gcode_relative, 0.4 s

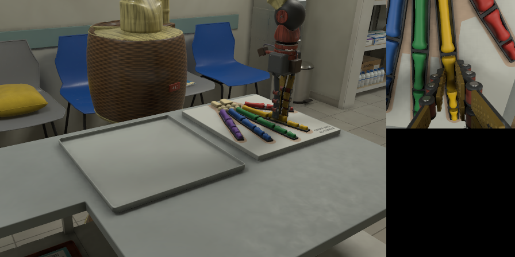R 657 -46 869, 0 0 -100, 14 99 0, 15. Base. Camera 1137 -1062 1289, -57 72 -40, 78 63 2

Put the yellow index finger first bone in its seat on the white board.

G91 G1 X0.3 Y0.2 Z-7.6 A0.0 B0.1 C0.0 S25.4
